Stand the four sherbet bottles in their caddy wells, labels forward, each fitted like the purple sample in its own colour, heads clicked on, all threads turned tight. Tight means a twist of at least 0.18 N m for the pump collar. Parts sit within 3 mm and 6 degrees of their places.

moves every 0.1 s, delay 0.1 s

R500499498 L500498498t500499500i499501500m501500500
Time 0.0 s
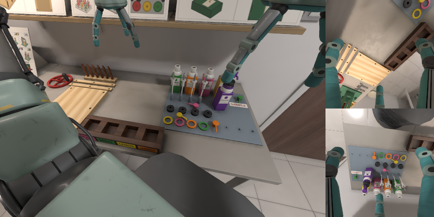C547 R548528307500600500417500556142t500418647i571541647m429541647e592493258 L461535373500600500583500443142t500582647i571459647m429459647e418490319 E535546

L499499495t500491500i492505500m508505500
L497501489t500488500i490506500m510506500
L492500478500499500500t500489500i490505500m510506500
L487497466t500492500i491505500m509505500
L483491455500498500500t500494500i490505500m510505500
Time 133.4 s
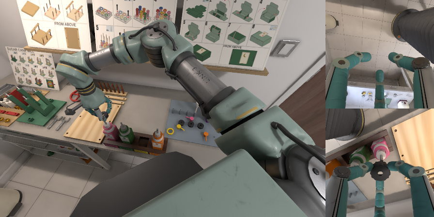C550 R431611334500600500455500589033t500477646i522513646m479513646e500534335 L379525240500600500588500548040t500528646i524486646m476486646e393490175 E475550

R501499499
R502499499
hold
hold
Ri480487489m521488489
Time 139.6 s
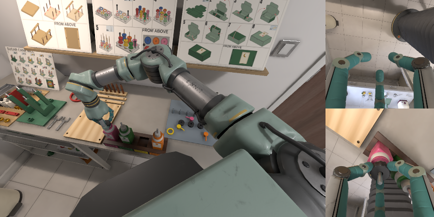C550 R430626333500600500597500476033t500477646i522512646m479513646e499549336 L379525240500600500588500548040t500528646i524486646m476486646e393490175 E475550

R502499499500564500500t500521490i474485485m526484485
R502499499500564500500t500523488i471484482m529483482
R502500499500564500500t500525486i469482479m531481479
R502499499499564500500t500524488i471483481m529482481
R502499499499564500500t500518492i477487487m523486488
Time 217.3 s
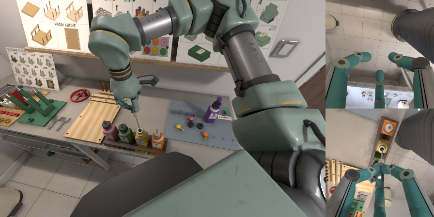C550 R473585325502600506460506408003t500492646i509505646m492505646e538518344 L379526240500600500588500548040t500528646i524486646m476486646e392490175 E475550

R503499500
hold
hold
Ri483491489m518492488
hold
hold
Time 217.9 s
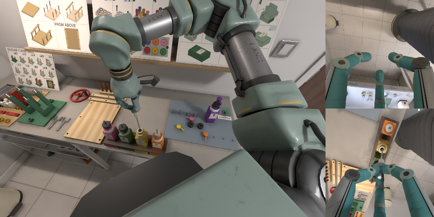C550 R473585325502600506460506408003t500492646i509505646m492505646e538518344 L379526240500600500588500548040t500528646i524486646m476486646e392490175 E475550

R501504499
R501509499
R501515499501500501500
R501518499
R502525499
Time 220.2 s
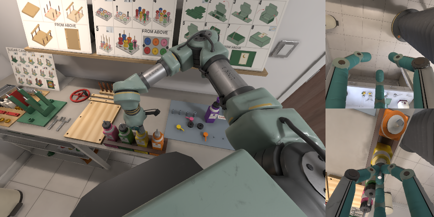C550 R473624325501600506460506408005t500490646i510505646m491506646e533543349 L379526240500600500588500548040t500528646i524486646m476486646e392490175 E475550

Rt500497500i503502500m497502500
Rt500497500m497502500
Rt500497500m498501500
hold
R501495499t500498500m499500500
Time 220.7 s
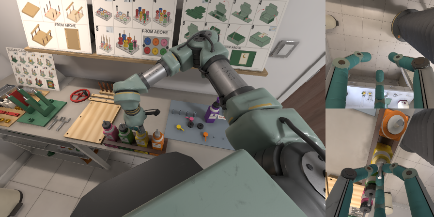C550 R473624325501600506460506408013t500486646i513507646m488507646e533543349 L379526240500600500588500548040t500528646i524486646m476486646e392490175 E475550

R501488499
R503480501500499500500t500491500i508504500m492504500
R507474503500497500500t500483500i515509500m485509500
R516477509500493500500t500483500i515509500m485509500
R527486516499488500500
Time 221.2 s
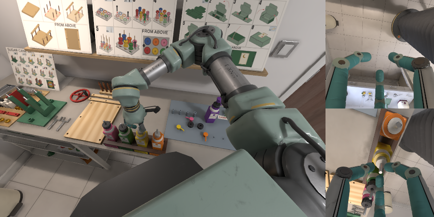C550 R473618325501600506462506408029t500476646i519511646m481511646e534539349 L379526240500600500588500548040t500528646i524486646m476486646e392490175 E475550

R537499522499483500500
R544511523499479499500
R546521522499477499500
R546527519499476499500
R545530517499476499500
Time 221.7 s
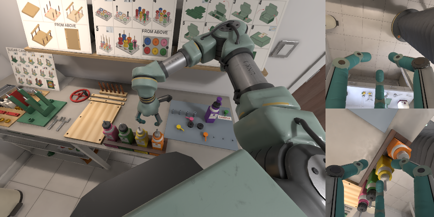C550 R488619334500600505486505401052t500466646i529517646m471517646e552537349 L379526240500600500588500548040t500528646i524486646m476486646e392490175 E475550

R545531516499476499500e538510495
R546530517499476499500
R546530518499476499500
R546529518499476499500
R545530518499476499500e537519490
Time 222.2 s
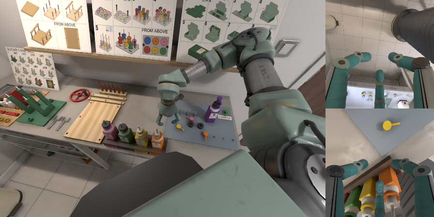C550 R509633343500600503527503404052t500466646i529517646m471517646e574542347 L379525240500600500588500548040t500528646i524486646m476486646e392490175 E475550

R545531518499476500500e537522488
R545531517499476500500e538525486
R545531517499476500500e534522485
R545530517500476500500e531523484
R544529517500477500500e527518485
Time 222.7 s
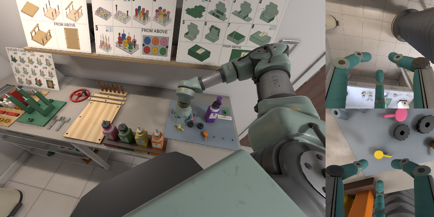C550 R527646351500600501557501418052t500466646i529517646m471517646e587550342 L379525240500600500588500548040t500528646i524486646m476486646e392490175 E475550

R543528516500478500500e523515486
R536524514500481500500e516515489
R527517510500486500500e511512492
R516510505500491500500e505508496
Re502505498
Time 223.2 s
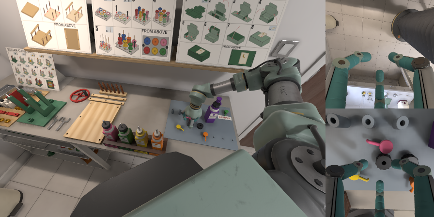C550 R544659358499600500579500439052t500466646i529517646m471517646e597558336 L379526241500600500588500548040t500528646i524486646m476486646e391490175 E475550

R502500500
hold
hold
hold
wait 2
R499499499
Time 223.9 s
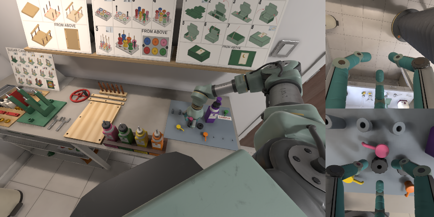C550 R546660358499600500581500442052t500466646i529517646m471517646e598559335 L379526241500600500588500548040t500528646i524486646m476486646e391490175 E475550

hold
R499499499
hold
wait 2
R500501499
R500504499
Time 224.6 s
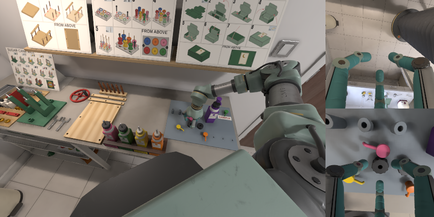C550 R545660358499600500581500442052t500466646i529517646m471517646e598559335 L379526241500600500588500548040t500528646i524486646m476486646e391490175 E475550

R501509500
R501513500
R501512499
R500509499500500499500t500503500i497498500m503498500
R500505499t500504500i496498500
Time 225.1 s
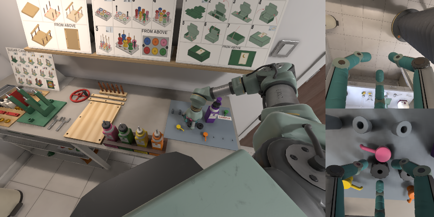C550 R545665358500600500581500442051t500466646i529517646m471517646e596562336 L379526241500600500588500548040t500528646i524486646m476486646e391490175 E475550

Rt500504500i496498500m503498500
Rt500504500i496498500m503498500
Rt500504500i496498500m503498500
Rt500504500i496498500m503498500
Rt500504500i496497500m503498500
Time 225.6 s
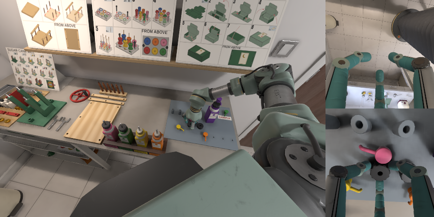C550 R545666358500600500581500442038t500473646i523514647m476514646e595563336 L379526241500600500588500548040t500528646i524486646m476486646e391490175 E475550

Rt500504500i499499500m504498500
Rt500504499i494496498m505497498
Rt500512495i483490492m516491493
Rt500520490i473484484m526485485
Rt500522489i472484482m528484483
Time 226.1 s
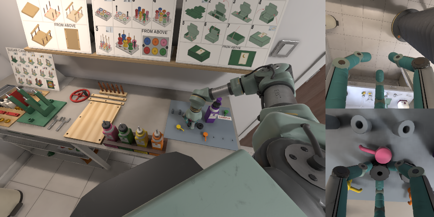C550 R545666359500600500581500442033t500476646i521512646m478512646e595562336 L379526241500600500588500548040t500528646i524486646m476486646e391490175 E475550

R500497499
R500491499i474484483m528485484
R499484499500498500500
R491474496500489501500
R481468491500477500500
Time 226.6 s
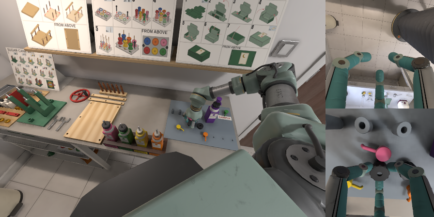C550 R544662358500600500584500445033t500476646i520513646m477512646e596560336 L379526241500600500588500548040t500528646i524486646m476486646e391490175 E475550

R469464487500463500500
R460464483500453500500e476475516
R455464482500447500500e473480516
R453464481500445500500e469482517
R453464481499444500500e465480516
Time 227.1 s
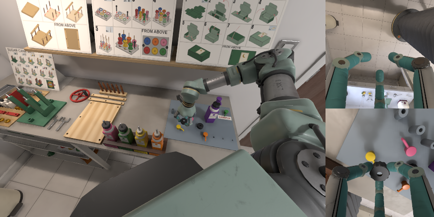C550 R530647353500600500600500502033t500476646i520513646m477512646e590552340 L379526241500600500588500548040t500528646i524486646m476486646e391490175 E475550

R453463481499444500500i475483484m528486484
R454464481500444500500
R454464481500444501500
R454465481500444501500
R453465481500444501500
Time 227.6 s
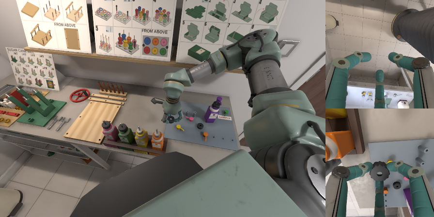C550 R509632344500600500563500577033t500476646i520512646m478512646e573542346 L379526240500600500588500548040t500528646i524486646m476486646e392490175 E475550

R454465480500444500500
R454466479500444500500
R454468476500444500500
R455471474500445501500
R457475472500447501500
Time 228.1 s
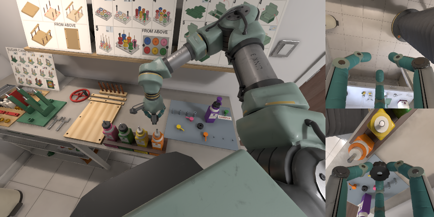C550 R486616334500600500474500597033t500476646i520512646m478512646e548526347 L379526240500600500588500548040t500528646i524486646m476486646e392490175 E475550

R460480473500451501500
R469487478500461500500
R479492485500473500500
R490496492500486500500
hold
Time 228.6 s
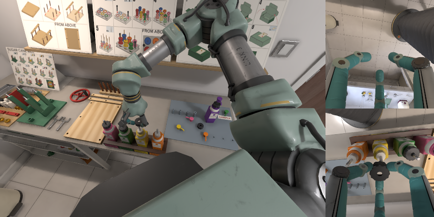C550 R473611325500600500428500569033t500476646i520512646m478512646e534521345 L379526240500600500588500548040t500528646i524486646m476486646e392490175 E475550

R501499499500499501500
hold
R501499499m528486483
hold
hold
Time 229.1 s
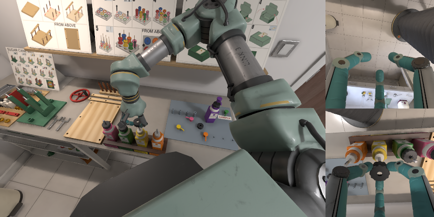C550 R473611325499600500427499568033t500476646i520512646m478512646e534521345 L379526240500600500588500548040t500528646i524486646m476486646e392490175 E475550

R502499499
hold
R503499500
hold
hold
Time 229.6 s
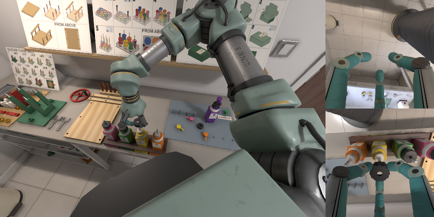C550 R473611325499600500427500569032t500476646i521512646m478512645e534521345 L379526240500600500588500548040t500528646i524486646m476486646e392490175 E475550

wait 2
R501501499
R501503499
R502505499
R502506499
R501506499
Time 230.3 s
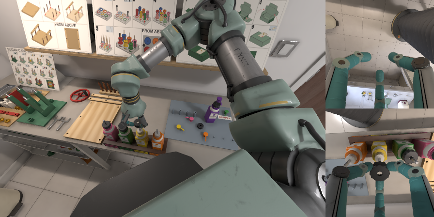C550 R473612325499600500427500569032t500476646i521512646m478512645e534522345 L379526240500600500588500548040t500528646i524486646m476486646e392490175 E475550

R501506499
R501505499
R502505499e497502500
R502505499
R502505499i474485484m528486484
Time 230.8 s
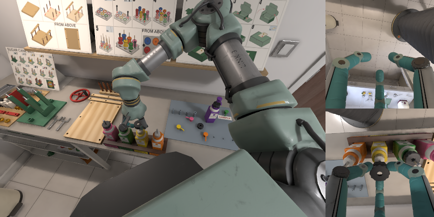C550 R473615325499600500427500569032t500476646i521512646m478512645e533524345 L379526240500600500588500548040t500528646i524486646m476486646e392490175 E475550

R501506499
R501506499
R501506499
R501505500
R501505500
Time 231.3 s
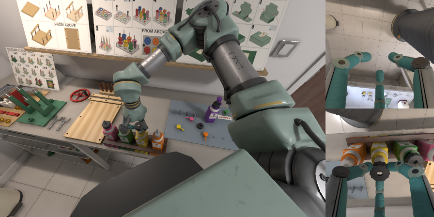C550 R473618325499600500427500569032t500476646i520512646m478512645e532525345 L379526240500600500588500548040t500528646i524486646m476486646e392490175 E475550

R501505499
R502506499
R502506499
R502505499
R501505500
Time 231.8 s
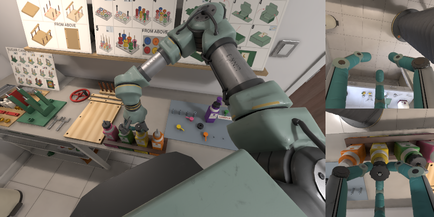C550 R473621325499600500427500569032t500476646i520512646m478512645e531528346 L379526240500600500588500548040t500528646i524486646m476486646e392490175 E475550

R501505500
R501506499
R502506499
R502505499
R502505499
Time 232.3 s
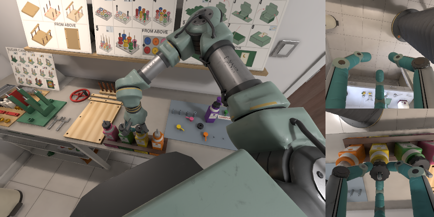C550 R473624325499600500427500569032t500476646i520512646m478512645e530529346 L379526240500600500588500548040t500528646i524486646m476486646e392490175 E475550

R501505499
R501506499
R501505500
hold
R501499499
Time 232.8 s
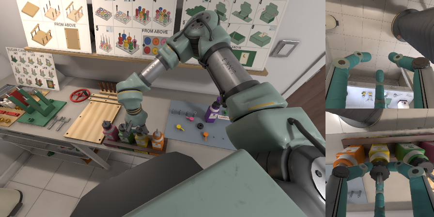C550 R473627325499600500427500569032t500476646i520512646m478512645e529532347 L379526240500600500588500548040t500528646i524486646m476486646e392490175 E475550

hold
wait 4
R502499499500502500500
R502499500500513500500t500523488i472483482m530484481
R501499500500528500500i471483481
R501499500500545500500t500524488m531484481
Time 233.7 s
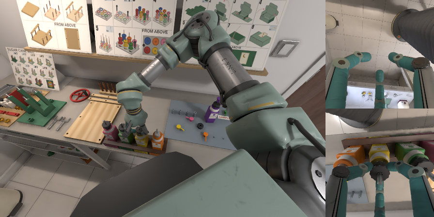C550 R473627325500600500433500575032t500476645i520512646m478513645e530532347 L379526240500600500588500548040t500528646i524486646m476486646e392490175 E475550

R501499499500557500500
R501499499500563500500
R501499499500565500500
R502499500500566500500
R502499500500567501500
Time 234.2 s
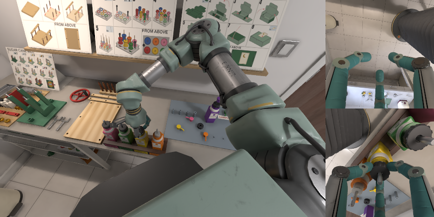C550 R472627324500600500505500600032t500476645i520512646m478513645e531537348 L379526240500600500588500548040t500528646i524486646m476486646e392490175 E475550

R502499499500567501500
R502499499500566500500
R502499499500566500500
R501500499500566500500
R501500499500567500500
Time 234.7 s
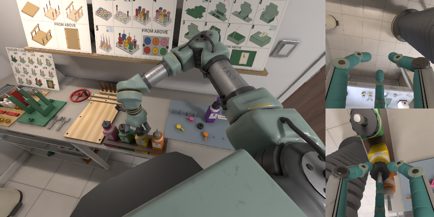C550 R473627325500600500592500540032t500476645i521512646m478513645e535546349 L379526240500600500588500548040t500528646i524486646m476486646e392490175 E475550

R501499499500567500500
R502500499500566500500
R502500499500566501500
R502499499500566501500
R502499499500567500500
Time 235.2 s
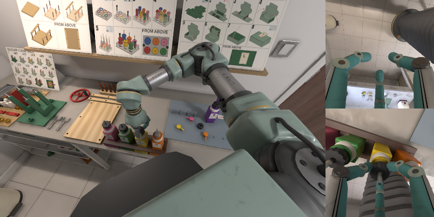C550 R473627325500600500587500452032t500476645i521512646m478513645e537552350 L379526240500600500588500548040t500528646i524486646m476486646e392490175 E475550

R501500499499566500500
R501500499499566500500
R501499499500566500500
R501499499500567500500
R501500500500567500500
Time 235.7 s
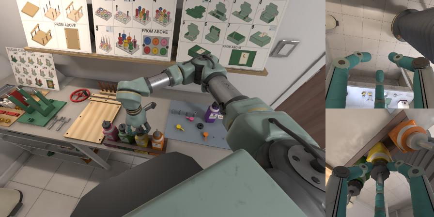C550 R473627325500600500505500400032t500476645i521512646m478513645e538562349 L379526240500600500588500548040t500528646i524486646m476486646e392490175 E475550

R501500500500566501500i470484481m530483480
R501500500500566501500
R501499499500565501500
R501499499500558500500
R501499499500547500500t500518491i477487487m524487486
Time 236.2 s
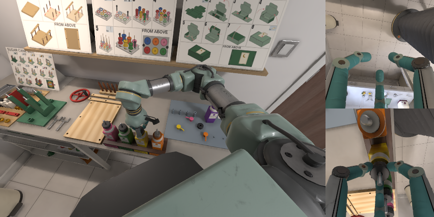C550 R473627325500600500418500443032t500476645i520513646m478512645e539572347 L379526240500600500588500548040t500528646i524486646m476486646e392490175 E475550

R501499499500532500500t500506498i492495497m509495497
R501499500500519500500t500499500i501500500m499500500
Rt500498500i501501500m498501500
R501500499500499500500t500498500i502502500m498502500
R501499499500485501500t500497500i502502500m497502500
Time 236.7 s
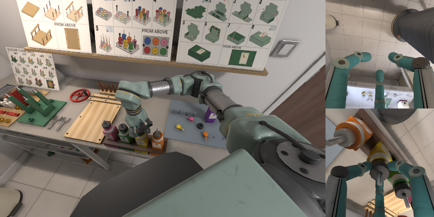C550 R473627325500600500401500487038t500473646i523513646m476513646e539576346 L379526240500600500588500548040t500528646i524486646m476486646e392490175 E475550

R501499499500471501500i502502500
R502499500500455500500m499500500
R502499500500443500500t500498500i503501500m499500500
R502498500500436500500m499501500
R501498499500434500500t500498500
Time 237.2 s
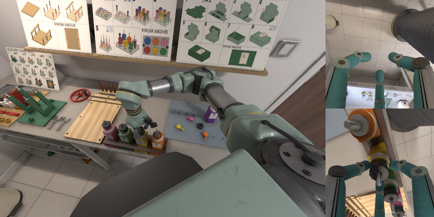C550 R473627325500600500424500435044t500470646i526515646m474515646e539570348 L379526240500600500588500548040t500528646i524486646m476486646e392490175 E475550

R501499499501434500500
R501499499500434500500i501500500
R502499500500434500500t500499501m499500501
R502499500500434500500
R502499500500434500500
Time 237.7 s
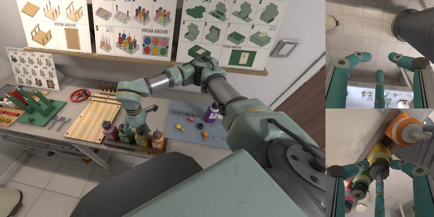C550 R473627325500600500515500401048t500468647i527516646m472516647e538559349 L379526240500600500588500548040t500528646i524486646m476486646e392490175 E475550

R501498499500434500500
R501498499500434501500
R501499499500434501500
R502499499500434500500
R502499500501433500500
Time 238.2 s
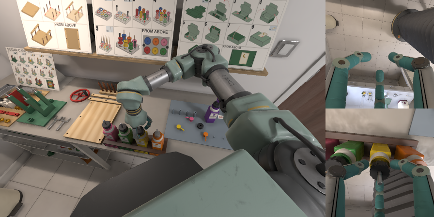C550 R473627325500600500587500451048t500468647i527516646m472516647e537552350 L379526240500600500588500548040t500528646i524486646m476486646e392490175 E475550

R501499500500433500500
R501499500500434500500
R501498499500434500500
R502498499500435500500
R502499499500442500500
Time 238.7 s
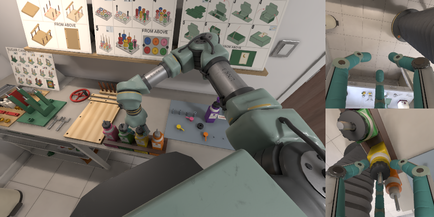C550 R473627325500600500582500557048t500468647i527516646m472516647e533542349 L379526240500600500588500548040t500528646i524486646m476486646e392490175 E475550

R501499500500453501500t500505500i497498501m505498500
R501499500500468501500t500506500i496498501m505497500
R501498500500481500500t500506500i496498500m505497500
R502499499t500506500i495497500m505497500
R502499499500497500500t500506500i495497500m506497500
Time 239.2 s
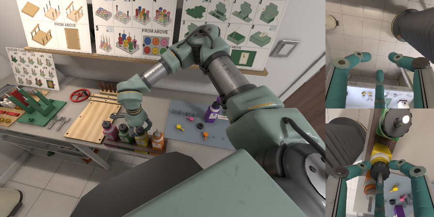C550 R473627325500600500538500593038t500474647i524514647m476513647e532539348 L379526240500600500588500548040t500528646i524486646m476486646e392490175 E475550

Rt500502499i498499499m503499499
Rt500511495i486492493m515492493
Rt500521489i474485484m526485484
Rt500527485i467481478m533481477
hold
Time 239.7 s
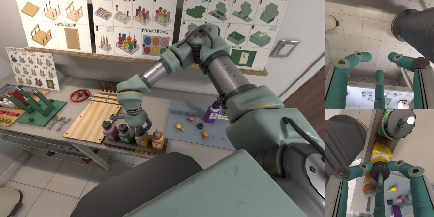C550 R473627325500600500537500593033t500476646i522512646m478512647e533539348 L379526240500600500588500548040t500528646i524486646m476486646e392490175 E475550

Ri468482479
Rt500525487
R502498500
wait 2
R502498499500501500500
R502498499500504500500
R502498499500515500500
R501498499500529500500
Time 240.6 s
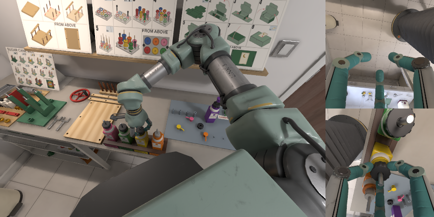C550 R473627325500600500538500593032t500477646i522512646m479513646e533539348 L379526240500600500588500548040t500528646i524486646m476486646e392490175 E475550

R501498499500545500500
R501498500500557500500
R502498500500564500500
R502498500500566500500
R502498499500566500500
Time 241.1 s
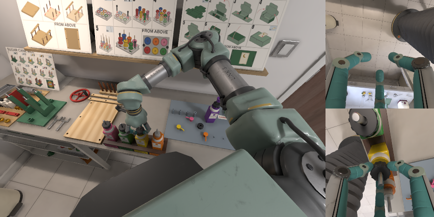C550 R473627325500600500592500540032t500477646i522512646m479513646e535546349 L379526240500600500588500548040t500528646i524486646m476486646e392490175 E475550

R501498499500566500500
R501499499500567500500
R501498499500567500500
R502498499500567500500
R502498499500566500500
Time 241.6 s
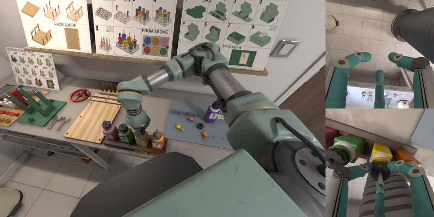C550 R473628325500600500587500451032t500477646i522513646m479513646e537553350 L379526240500600500588500548040t500528646i524486646m476486646e392490175 E475550

R501498499500566500500
R501498499500566500500
R501498500500567500500
R502499500500567500500
R502499499500567500500
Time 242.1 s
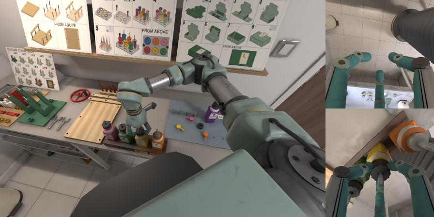C550 R473628325500600500505500400032t500477646i522513646m479513646e539562349 L379526240500600500588500548040t500528646i524486646m476486646e392490175 E475550

R502498499500566500500
R501498499500566500500
R501498499500565500500
R501498499500558500500m531480478
R502498499500547500500t500519491i474486485m525484485
